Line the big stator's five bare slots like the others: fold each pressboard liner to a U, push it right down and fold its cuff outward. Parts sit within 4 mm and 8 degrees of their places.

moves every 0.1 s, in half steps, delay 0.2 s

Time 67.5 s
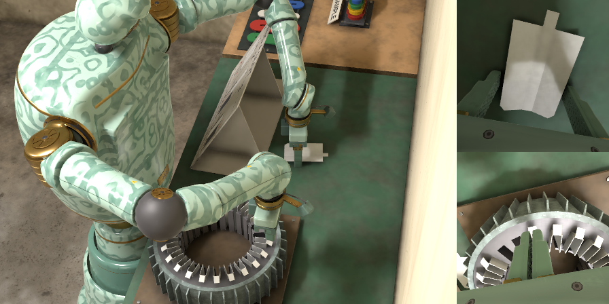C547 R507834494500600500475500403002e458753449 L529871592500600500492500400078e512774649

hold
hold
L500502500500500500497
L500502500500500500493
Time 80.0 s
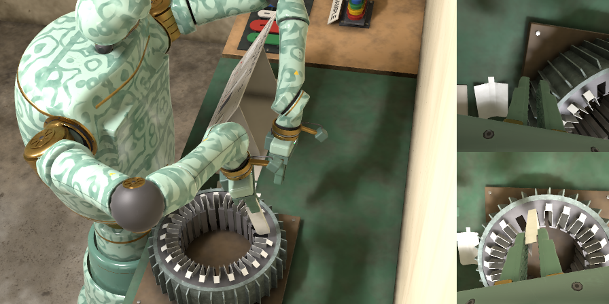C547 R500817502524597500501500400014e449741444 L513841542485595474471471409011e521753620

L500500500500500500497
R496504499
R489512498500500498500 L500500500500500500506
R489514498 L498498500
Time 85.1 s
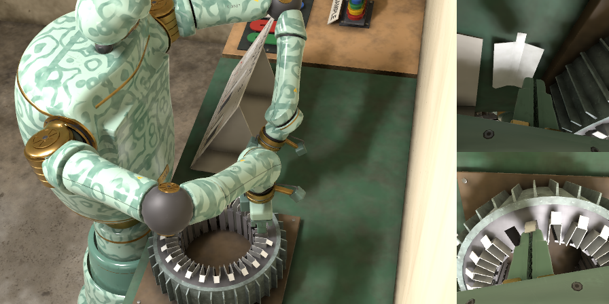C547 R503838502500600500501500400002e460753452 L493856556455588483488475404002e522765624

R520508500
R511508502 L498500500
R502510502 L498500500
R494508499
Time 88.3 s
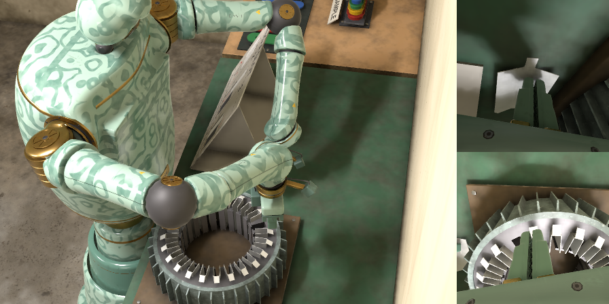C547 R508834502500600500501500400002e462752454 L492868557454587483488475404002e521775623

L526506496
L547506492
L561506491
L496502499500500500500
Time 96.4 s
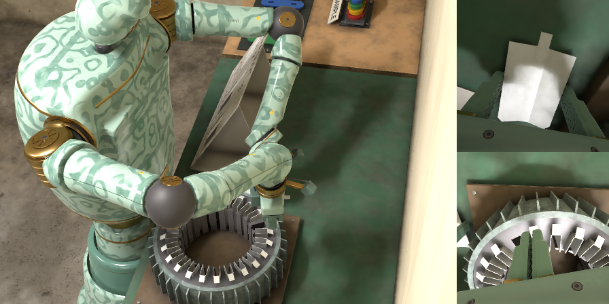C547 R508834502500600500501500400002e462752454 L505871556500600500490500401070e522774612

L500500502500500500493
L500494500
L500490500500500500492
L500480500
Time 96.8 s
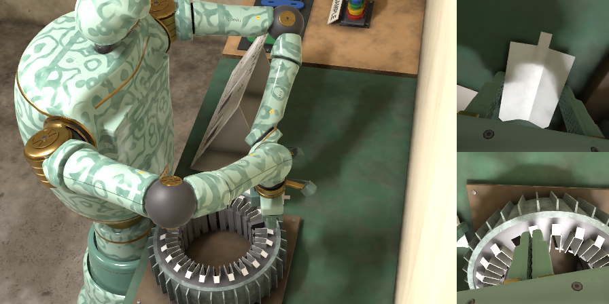C547 R508834502500600500501500400002e462752454 L505870556500600500490500401065e522773612

L500480500500500500492
L498480500
L498488500500500500492
hold
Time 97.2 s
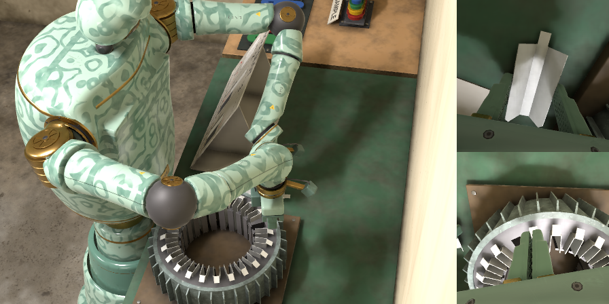C547 R508834502500600500501500400002e462752454 L505866556500600500490500401050e523771613

hold
L500500500500500500492
hold
L498500500500500500492
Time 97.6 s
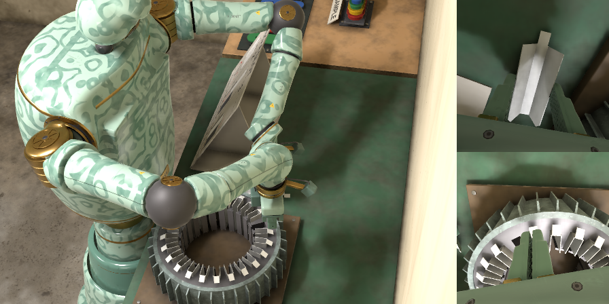C547 R508834502500600500501500400002e462752454 L505866556500600500490500401034e523770613

hold
L498498500500500500492
hold
L500498500500500500492
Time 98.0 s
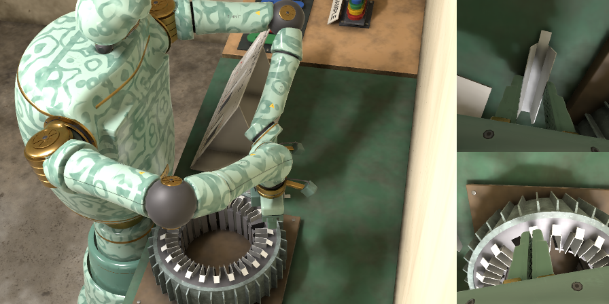C547 R508834502500600500501500400002e462752454 L505866556500600500490500401027e523770613

hold
L500500500500500500496
hold
L498500500500500500497
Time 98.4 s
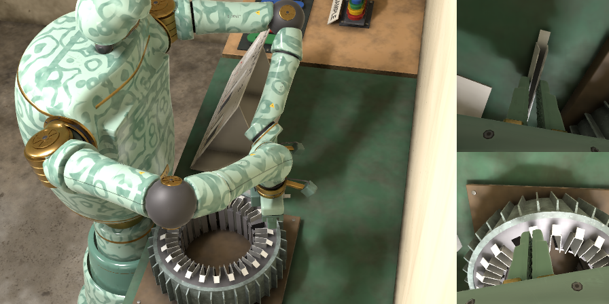C547 R508834502500600500501500400002e462752454 L505865556500600500490500401006e523770613

hold
hold
hold
hold
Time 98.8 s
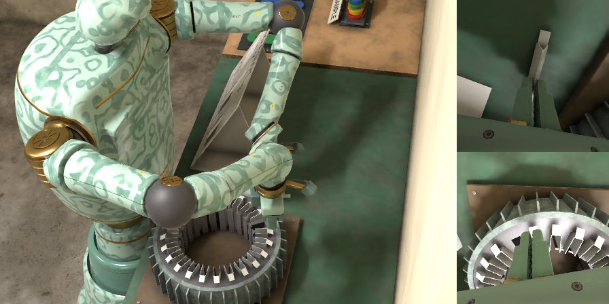C547 R508834502500600500501500400002e462752454 L505866556500600500490500401005e523770613

hold
hold
R500498500500500500524 L503470497498500498504
L508438492497502495500
R498498500 L520422479495508485500
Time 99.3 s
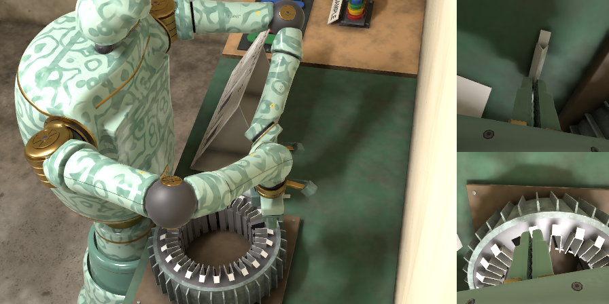C547 R508834502500600500501500400002e462752454 L505866556500600500490500401005e523770613

L530424469492514473500
L535432462489518468500
L536440461489518468500
L535446462489518468500
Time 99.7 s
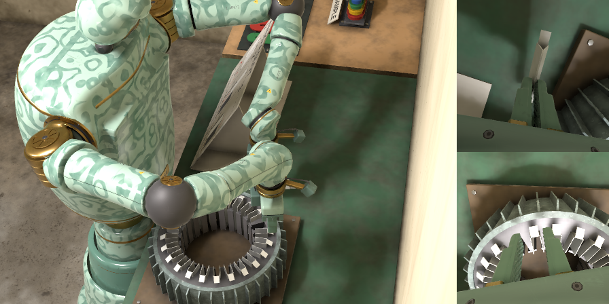C547 R508834502500600500501500400026e462752454 L509851552511599495484497401005e523760614

L531452462489516468500
L528452461489516468500
L525452464489516468500
L518452463487518468500
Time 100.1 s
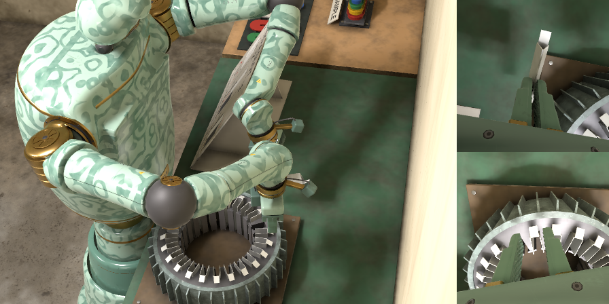C547 R508834502500600500501500400026e462752454 L517840543532593484470494405005e522753611

R500494500 L513454464487518468500
R503472495502506500500 L512454461488518466500
R506442490503512497500 L509456459488516466500
R507418484505522497500 L505458458489516468500
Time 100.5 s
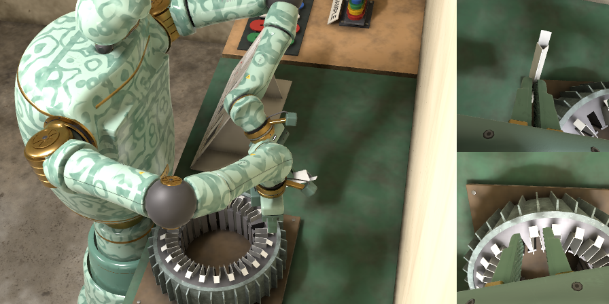C547 R508834502500600500501500400026e462751454 L521831536548583473459494409005e521750609

R509406484507530496500 L503458458489518468500
R507406486510534498500 L503460456489518468500e496496472
R506410489509536496500 L502460454487516468500
R506414490509536496500 L500458453487518468500
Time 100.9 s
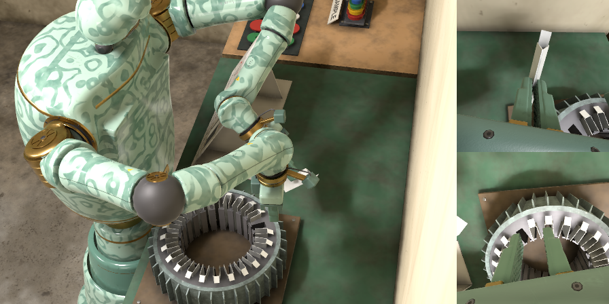C547 R510820499502600503489504401026e457744451 L523822527562567459447499416005e521750604

R505420493509536496500 L498458453489518468500e503522485
R505420493509536496500 L497458451489518468500e503532485
R506420490509534496500 L499458449486516466500e502522481
R508414488511534495500 L498452445486518466500e494506471
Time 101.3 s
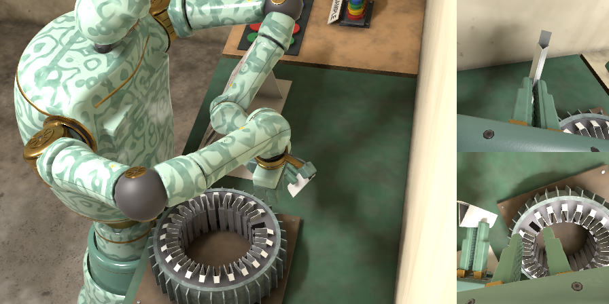C547 R511799497508599510460512409026e451737447 L523812516570545444435506424005e520751599

R509416484511536495500 L494452444487518468500e491496467
R520418471509536496500 L493448440489518468500
R530428459508532498500 L494448438489516470500
R533454456506524499500 L496454444490514475500e489490468
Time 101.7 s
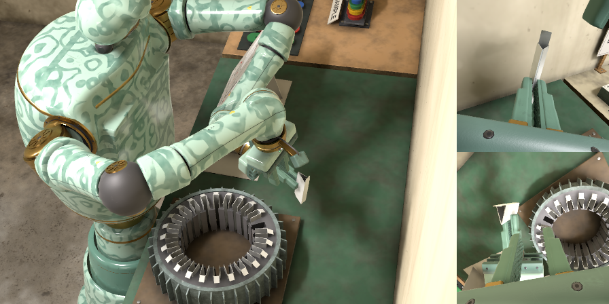C547 R513781494515598515439521424026e445730446 L523802504570522432429516432005e520753593

R528484461503514497500 L497466458494510483500e488484472
R517500476502506498500 L497480476
hold
R498500500
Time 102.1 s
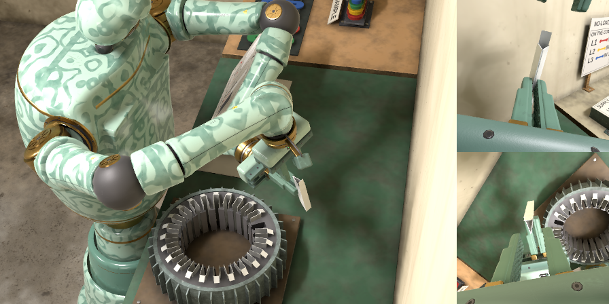C547 R519771487519597517427525437026e444728446 L522794493566506425426525437005e517751586

hold
L500498500
hold
R501508504500504500500 L498498500498500498500
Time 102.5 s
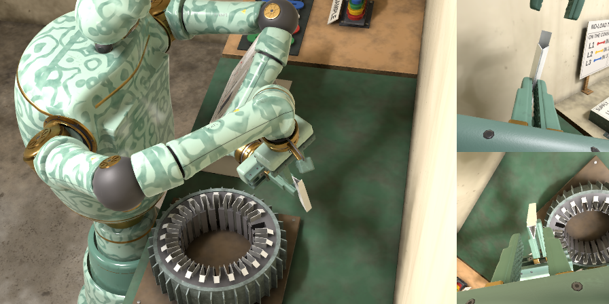C547 R520771485520597517426526438026e444728446 L522792492565504424426526438005e517750585

R506524507501512504500
R508538508503514503497 L500500500500500500500
R508544508 L500500500
R506536507
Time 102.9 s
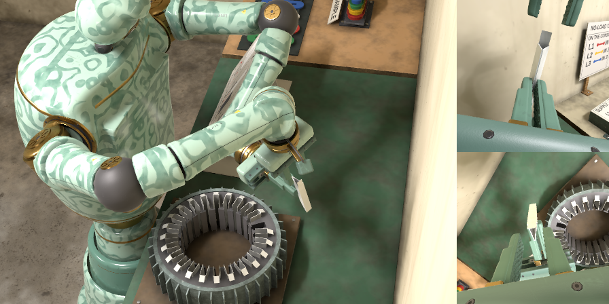C547 R520774485520597516423525441026e445729446 L522792491565503424426526438005e517751585

R503524505
R501512504
hold
hold
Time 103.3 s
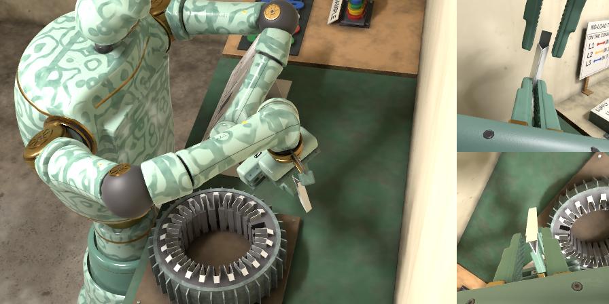C547 R522781486520597516421525444023e447733446 L522792491565503424426526438005e517750585

R500498500500500500497
R500498502500500500496
hold
R498500500500500500497
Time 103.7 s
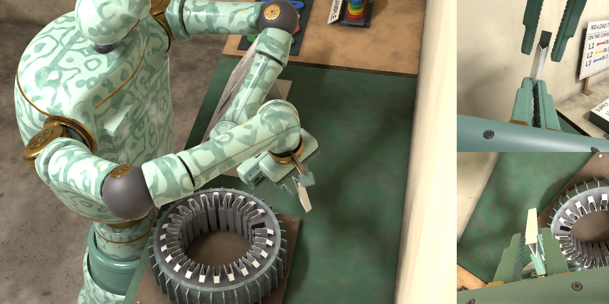C547 R522782486520597516421525444022e447733446 L522792491565503424426526438005e517750585

hold
R498498500500500500497
hold
R500498502500500500497
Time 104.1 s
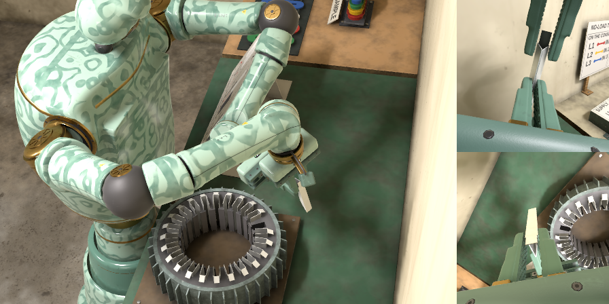C547 R522782487519597516421525444016e447733446 L522792491565503424426526438005e517750585

hold
hold
hold
hold
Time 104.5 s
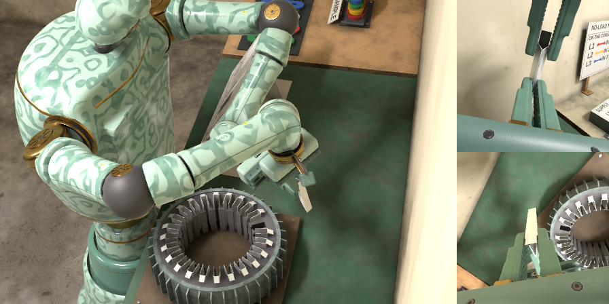C547 R522782487519597516421525444014e447733446 L522792491565503424426525438005e517750585

L498498500500500500540
L498498500500500500540
L498500500500500500540
R498500500500500500496
R498500500500500500508
L500498500
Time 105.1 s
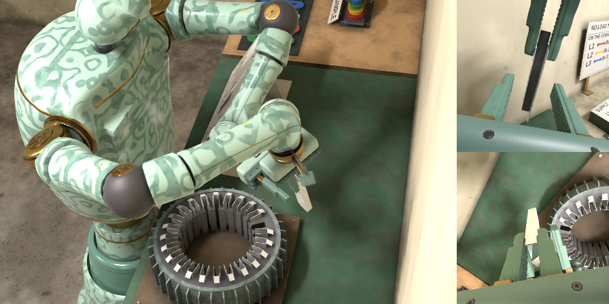C547 R522782487519597516421525444014e447733446 L522792491565503424426525438050e517751585

hold
hold
L490498512
L475498528
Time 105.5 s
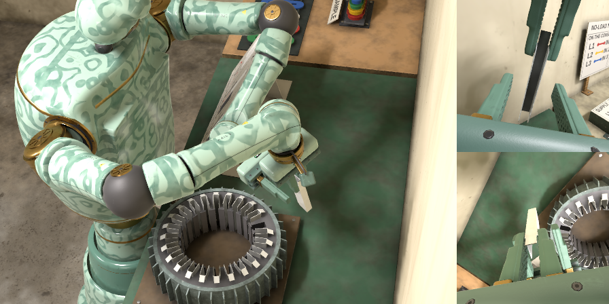C547 R522782487519597516421525444014e447733446 L522792491565503424426525438050e517751585

R493506506498494498500 L477498544e510504526
R480518513495486497500 L494500555e510496537
R471528519493476495500 L522504561500496502500e511492551
R468532521491470496500 L551506564502490508500
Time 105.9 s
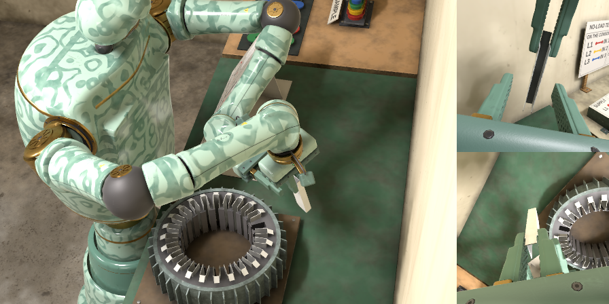C547 R521783487520597516423525441014e447734446 L518792498565504424426525438050e518751589

R470534523491466496500 L572510566505484511500e513506577
R472534523489464496500 L582512564505482513500
R476530520489464496500 L587512561505480515500
R477526517490464494500 L587510559504478518500e498484558
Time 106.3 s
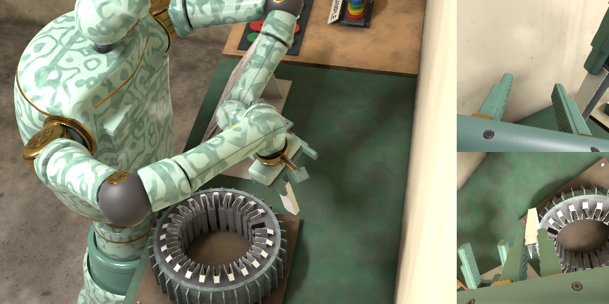C547 R515791492520597514439523424014e445735443 L530794512571509430430523432050e521751602

R477526517490466494500 L583510560504476518500e496480546
R477528517490466494500e502502502 L581512562506476517500
R480528519491464496500 L579512569506476519500e495502559
R480524521491464496500 L572510576506476519500
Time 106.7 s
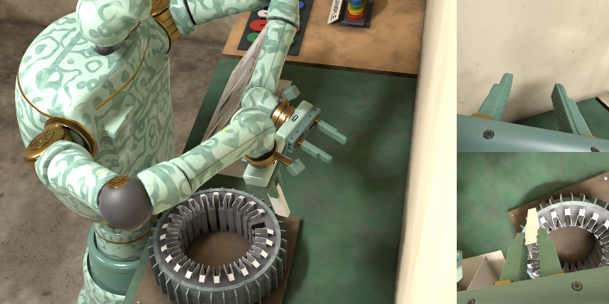C547 R510797496520597511462518409014e445737443 L548797524579521442439517422050e521748615

R478530521489466494500 L556516586506476519500
R480528519489466494500 L536510590506478517500
R478528519490464494500 L515510597503480516500e480508578
R475526524490464494500 L498508603503482514500
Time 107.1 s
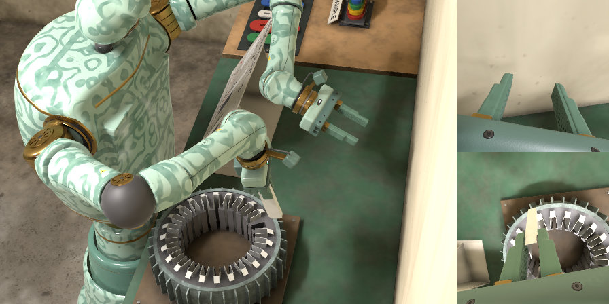C547 R506803500521597509488511401014e446737443 L562800541584534458451513414050e519748627

R474530528489466494500 L494504592504486509500
R472536531489466496500 L500500566503490505500
R475542524493472497500 L504498538
R483542516495482497500 L503498516
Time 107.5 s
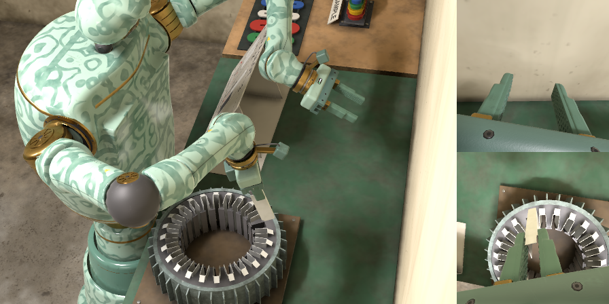C547 R501810505523597507515503401014e448737444 L562801561585543468460511409050e514750644

R492532508498492498500
R497514503
R498504500
hold
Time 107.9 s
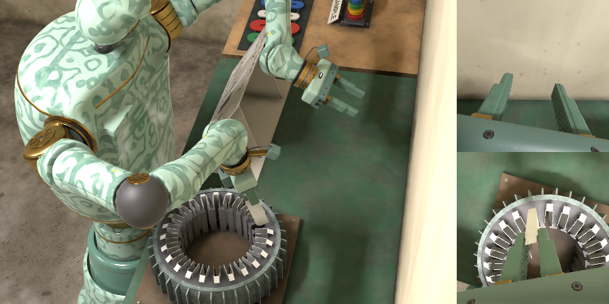C547 R499817508523597506526500403014e451740446 L563801564585543470461511408050e512751648

hold
R491506498
R487514497500502502500
R491514498
